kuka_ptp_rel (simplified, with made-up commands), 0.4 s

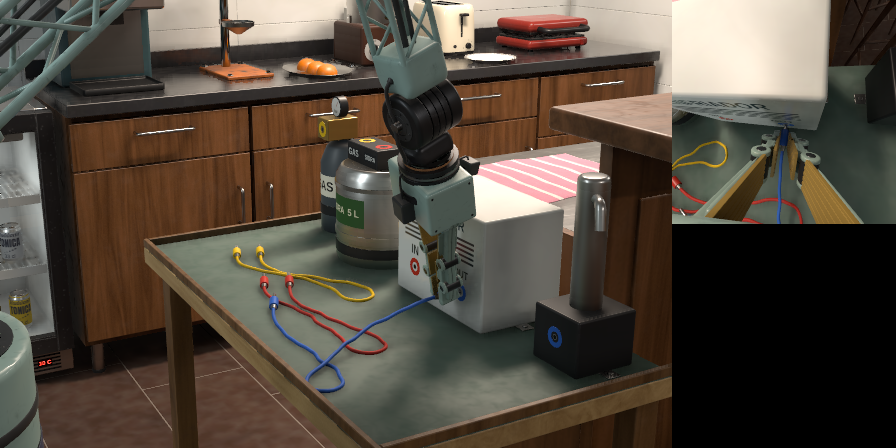R joints -12 48 112 94 11 -78, 832 239 74, 30 26 -92, 0 -96 -28, 14. Torso joints 160. Camera -11 -1033 651, 43 85 -30, 89 -46 -1

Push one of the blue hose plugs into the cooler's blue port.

PTP_REL {A1 0.08, A2 0.10, A3 -0.67, A4 -3.05, A5 -0.04, A6 3.03}
GRIP(0.0)
